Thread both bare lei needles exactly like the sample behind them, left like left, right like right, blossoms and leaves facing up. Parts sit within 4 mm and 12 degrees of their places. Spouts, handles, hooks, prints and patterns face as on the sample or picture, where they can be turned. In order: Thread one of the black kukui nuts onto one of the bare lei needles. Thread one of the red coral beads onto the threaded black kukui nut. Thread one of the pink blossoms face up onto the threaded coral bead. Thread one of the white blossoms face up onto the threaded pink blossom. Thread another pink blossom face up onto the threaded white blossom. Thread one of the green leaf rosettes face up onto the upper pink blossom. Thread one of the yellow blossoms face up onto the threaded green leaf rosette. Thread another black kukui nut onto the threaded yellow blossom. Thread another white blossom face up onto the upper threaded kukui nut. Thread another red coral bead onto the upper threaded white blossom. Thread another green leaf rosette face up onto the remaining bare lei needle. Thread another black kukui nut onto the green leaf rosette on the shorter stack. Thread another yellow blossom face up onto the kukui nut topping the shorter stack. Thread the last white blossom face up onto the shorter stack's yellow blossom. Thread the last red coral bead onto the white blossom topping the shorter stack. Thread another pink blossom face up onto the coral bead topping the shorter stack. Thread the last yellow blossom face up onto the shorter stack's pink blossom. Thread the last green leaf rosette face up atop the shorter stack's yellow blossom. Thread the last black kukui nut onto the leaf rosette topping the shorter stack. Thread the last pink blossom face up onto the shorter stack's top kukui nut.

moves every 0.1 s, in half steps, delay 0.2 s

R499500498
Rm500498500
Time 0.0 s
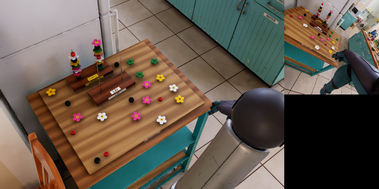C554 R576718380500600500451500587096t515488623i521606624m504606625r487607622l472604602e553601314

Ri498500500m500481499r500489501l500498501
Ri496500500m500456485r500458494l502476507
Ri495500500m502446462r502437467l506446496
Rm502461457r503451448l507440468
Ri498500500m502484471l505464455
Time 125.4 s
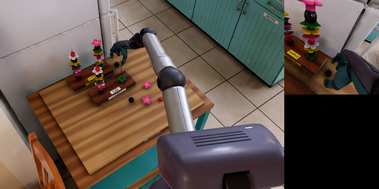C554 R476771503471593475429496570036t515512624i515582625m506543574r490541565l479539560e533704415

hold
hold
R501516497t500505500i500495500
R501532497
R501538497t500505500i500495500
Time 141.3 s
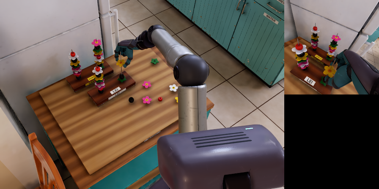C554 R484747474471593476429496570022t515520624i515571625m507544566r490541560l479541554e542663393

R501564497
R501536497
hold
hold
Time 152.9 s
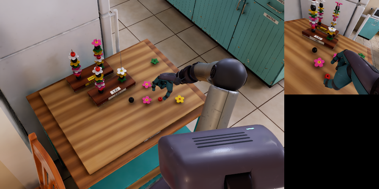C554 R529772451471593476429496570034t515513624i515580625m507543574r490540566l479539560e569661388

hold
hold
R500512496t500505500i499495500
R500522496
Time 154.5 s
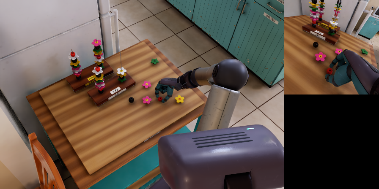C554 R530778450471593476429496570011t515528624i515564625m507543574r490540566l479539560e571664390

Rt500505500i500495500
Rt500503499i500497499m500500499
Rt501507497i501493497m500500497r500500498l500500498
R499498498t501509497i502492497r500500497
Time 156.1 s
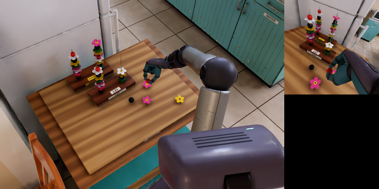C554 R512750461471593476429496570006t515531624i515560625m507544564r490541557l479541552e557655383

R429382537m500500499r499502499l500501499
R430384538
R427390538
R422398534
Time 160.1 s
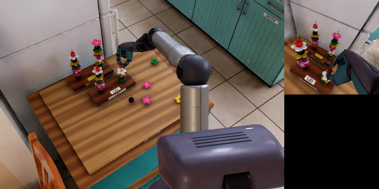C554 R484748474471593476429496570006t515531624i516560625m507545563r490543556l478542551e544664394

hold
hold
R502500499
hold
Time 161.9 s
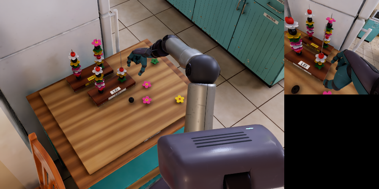C554 R502760475471593476430496571038t515510624i515583625m507544573r490540564l478540558e555668397

R551556480500498500500r500500501
R534540486
R520526490l500499501
R510514494
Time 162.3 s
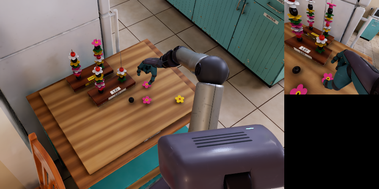C554 R512771472471593476429496571038t515510624i515583625m506544574r490540566l479540559e561671399

R507506496
hold
hold
hold
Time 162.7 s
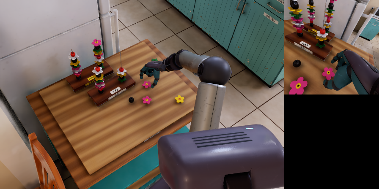C554 R514773471471593476429496570038t515510624i515583625m506544574r490540566l478539560e562672399

R499510498t500505500i500495500
R498522497
R498526497i500495500
R500522496t500504500i500495500
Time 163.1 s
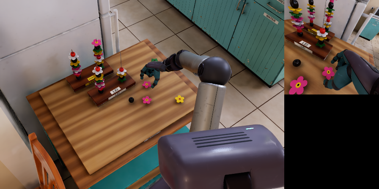C554 R514775471471593476429496570033t515514624i515579625m506544574r490540566l478539560e562672400

Ri500495500
Rt500504500i500495500
Rt500504500i500495500
Rt500504500i500495500
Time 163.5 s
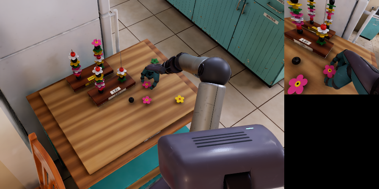C554 R514777471471593476429496570026t515517624i515574626m506544574r490540566l478539560e563674401

Rt500502499i500497499
Rt500505499i500494499m500500497r500500497l501501498
hold
Rt500506499m500500497r500500497l501500497
R497490499t501507499i501494499m500500497r500500497l500500498
R493480500m500500497r500500497l500500498
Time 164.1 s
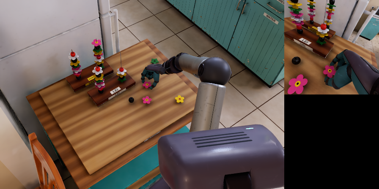C554 R514778471471593476429496570024t515519624i515571625m506544572r490540564l479540558e563674401

R486460499m500500497l500500498
R477440500
R467414499m500500498r500501498l500501498
R459394502
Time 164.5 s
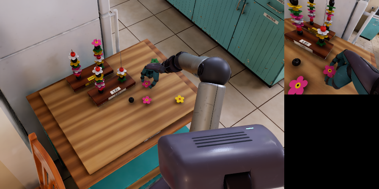C554 R513774471471593476429496570022t515520624i515571625m506544568r490540561l479539555e561672399

R453380500
R452374501
R449368501
R447366502e456458459
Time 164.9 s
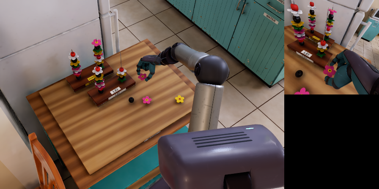C554 R507758472471593476429496570022t515520624i515570625m506544566r490541559l478540554e556664393

R447368502
R449368501
R447372502
R447376502
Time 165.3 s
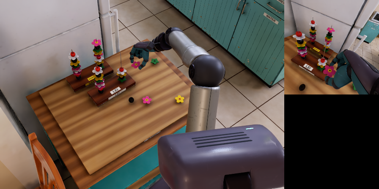C554 R498738472471593476429496570022t515520624i516570625m506544566r490541559l478540554e550658387

R440400502
R440430502
R449468501
R462496500
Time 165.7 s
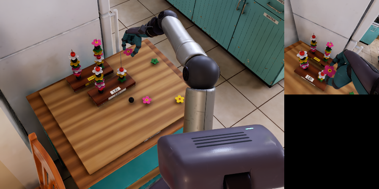C554 R490720473471593476429496570021t515521624i516570625m506544566r490541559l478540554e545655384

R479508501
hold
hold
R501500497
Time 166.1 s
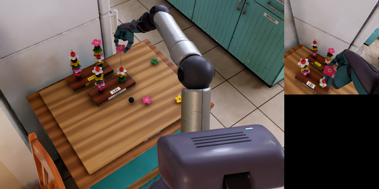C554 R484719474471593476429497570021t515521624i516570625m506544566r490541559l478540554e543656385

hold
Rt499504500r500501500
hold
R502498499
Rt500506499i500494499
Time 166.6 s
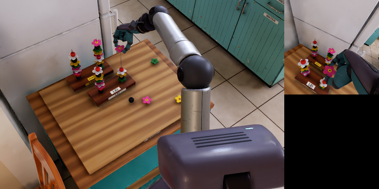C554 R484719473471593476429496570022t515520624i516570625m506544566r490542559l478540554e543656385

R502504499
R502508499
R502512499
R502512499
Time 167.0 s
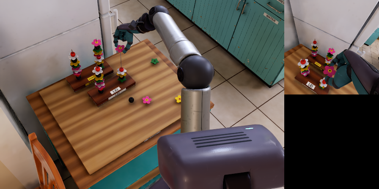C554 R484719474471593476429496570021t514521624i515570625m506544566r490542559l478540554e543656385

hold
R501506497
R501502497
hold
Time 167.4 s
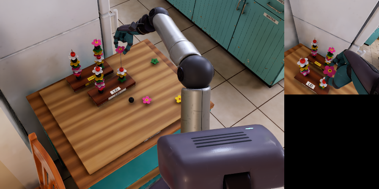C554 R484721474471593476429496570021t514521624i515569625m506544566r490542559l478540554e543657386

hold
R501522497
R501548497
R502580499
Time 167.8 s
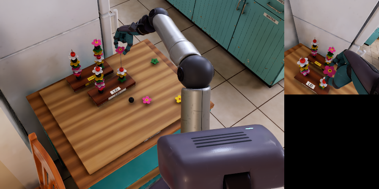C554 R484722474471593476429496570021t514521624i515569625m506544566r490542559l478540554e543657386

R502602499
R501608497
R501602497
R501580497
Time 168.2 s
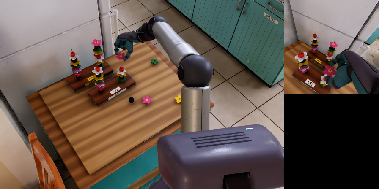C554 R484736474471592475429496570021t514521624i515569625m506544566r490542559l478540554e544660390

R502560496
R501534497t502506500
hold
hold
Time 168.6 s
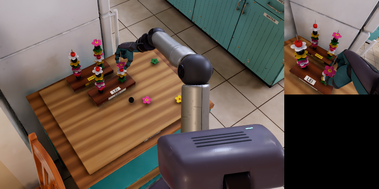C554 R484747474471593476429496570021t515521624i515569625m506544566r490542559l478540554e545663393

hold
Rt499505499
hold
Rt500504499i501496499
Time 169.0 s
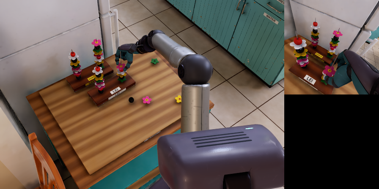C554 R484748474471593476429496570021t516521625i515569625m506544566r490542559l478540554e545663393

Rt500502500i500499500
R502496499t501499500i500501500
R507498503t501497500i500503500
R512500509t501495500i500505500
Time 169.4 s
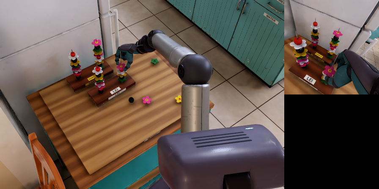C554 R484748474471593476429496570022t515520625i515570625m506544566r490542559l478540554e545663393

R527506521500502500500t500489500i500512500m500500504r500499503l500499502
R546512528500504500500t500492500m500500506r500498503l500499504
R576520517t499496500m500500506r500498504
R603530496r500499503l501500503
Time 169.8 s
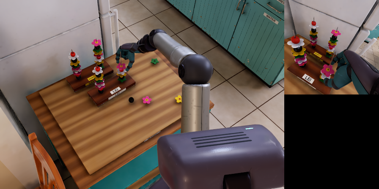C554 R487749476471593476430496571037t516511625i515581625m506544570r490541561l478539556e546665395

R620532466m500500502
R626534446r500500502l500500502
R629536435l500500501e563478469
R629538435500498500500r500501501
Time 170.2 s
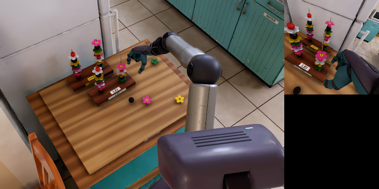C554 R504754474471593476430496572038t515510625i515583625m506544574r490540565l479539559e555664393

R632538436
R632536436
R631536434
R628536433
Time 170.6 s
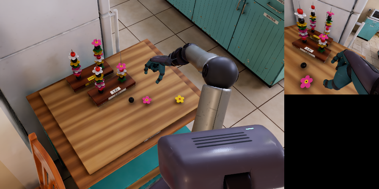C554 R524760464471593476430496571038t515510625i515583625m506544574r490540566l479539559e565661388

R621540437
R609544445499498498500
R588546456
R565546465
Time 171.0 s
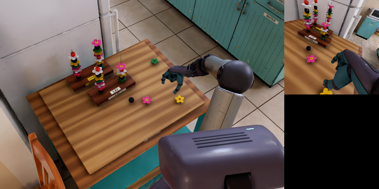C554 R543766455471593476430496571038t515510625i515583625m506544574r490540566l479539559e574661385

R544536476
R526526484
R514516492
hold
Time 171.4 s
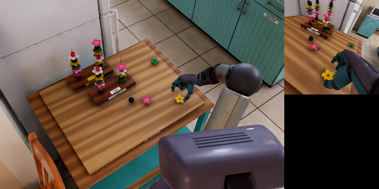C554 R552772450471593476429497571038t515510625i515583625m506544574r490540566l479539559e579663385

hold
hold
hold
R500510496t500504500i500495500
R500520496
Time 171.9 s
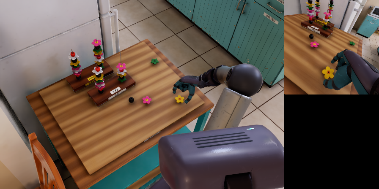C554 R553773450471593476429497571038t515510625i515583625m506544574r490540566l479539559e580664385

R500524496t500504500i500495500
R499520498t500504500i500495500
R499512498i500495500
Rt500504500i500495500
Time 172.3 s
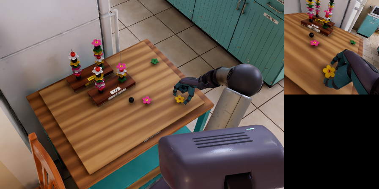C554 R553777450471593475429497571030t515515625i515577625m506544574r490540566l479539559e581666387

Rt500505500i500495500
Ri500495500
Rt500503499i500497499
Rt501505499i501494499m500500497r500500498l500500498
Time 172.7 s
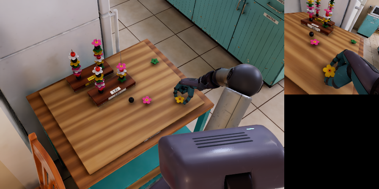C554 R553777450471593476429497571025t515518625i515573626m506544574r490540566l479539559e581666387

Ri501495499r500500497
Rt500507499i500494499m500500497l501500497
R494492499i500494499m500500497r500500497
R489482502m500500497r500500497l501501498
R475464506m500500497l500501498
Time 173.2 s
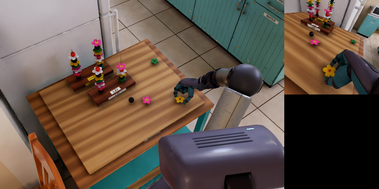C554 R553777450471593476429497571023t515519624i515571625m506544570r490540562l479539556e581666387

R462446511
R442426517r499501499l500500499
R425412523
R410404529
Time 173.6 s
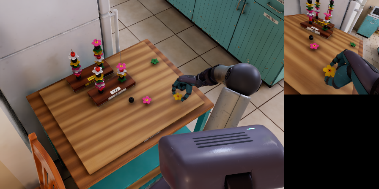C554 R548771452472593476429497571023t515520624i515571625m506544567r490541560l479540554e577663385

R402402532
R396402533
R394404534501500502500
R394404534
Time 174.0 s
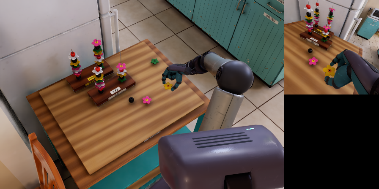C554 R533756457472593475429497571022t515520624i515571625m506544567r490541560l479540554e568657382

R394404534
R394402534
R394402534
R394404534
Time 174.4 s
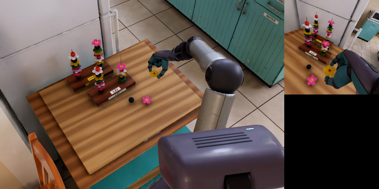C554 R517741463471593476429497571022t515520624i515571625m506544567r490541560l479540554e560654380

R394406534
R396408533
R399414531
R406432527
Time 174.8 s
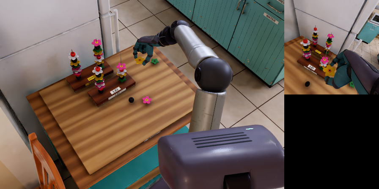C554 R500727468471593476429497571022t515520624i515571625m506544567r490541560l479540554e553653381

R418452522
R437478515
R457498510
R477506505
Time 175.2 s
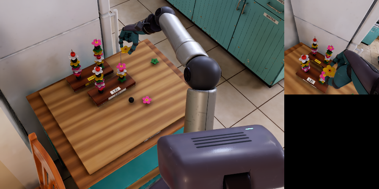C554 R487718473471593476429497571022t515520624i515571625m506544567r490541560l479540554e546655384

R489506502
hold
hold
hold
